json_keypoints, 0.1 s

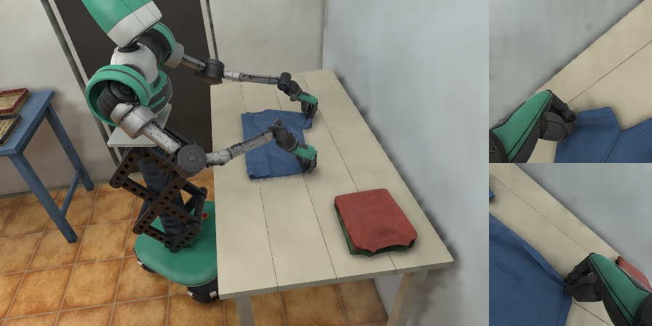R 620 -110 816, 1 0 -100, 99 15 1, 0, tips 15 41 125, 20 54 126, 4 51 126, -13 47 122, -28 49 110. L 666 236 817, 3 1 -100, -99 -13 -3, 0, tips 14 -41 124, 21 -52 126, 2 -47 125, -13 -47 121, -27 -49 109. Base. Camera 530 -1162 1751, -11 76 -65, 99 5 -11
{"right": {"points": [618.7, -110.8, 936.5, 609.8, -111.7, 816.4, 629.6, -108.7, 816.6], "thumb": [14.7, 40.7, 125.4], "index": [20.3, 54.2, 126.4], "middle": [4.5, 50.8, 126.2], "ring": [-12.7, 47.0, 121.9], "little": [-28.0, 49.0, 109.5]}, "left": {"points": [662.7, 235.5, 936.5, 656.2, 235.0, 816.3, 676.0, 237.6, 816.9], "thumb": [13.9, -40.7, 124.3], "index": [21.4, -52.3, 126.2], "middle": [2.2, -47.1, 125.4], "ring": [-13.0, -47.3, 121.4], "little": [-27.1, -48.7, 109.3]}, "base": [0.0, 0.0, 0.000]}

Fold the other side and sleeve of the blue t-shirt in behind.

{"right": {"points": [619.1, -110.7, 937.1, 610.0, -111.7, 817.0, 629.8, -108.7, 817.2], "thumb": [18.9, 75.4, 107.8], "index": [19.6, 33.7, 117.1], "middle": [4.6, 40.0, 120.1], "ring": [-12.5, 47.7, 121.7], "little": [-27.9, 49.3, 109.5]}, "left": {"points": [663.1, 236.5, 941.1, 655.6, 236.2, 820.9, 675.4, 238.9, 821.3], "thumb": [18.7, -72.2, 108.4], "index": [19.1, -33.3, 117.9], "middle": [4.8, -38.4, 120.8], "ring": [-12.9, -47.6, 121.7], "little": [-27.0, -48.7, 109.3]}}
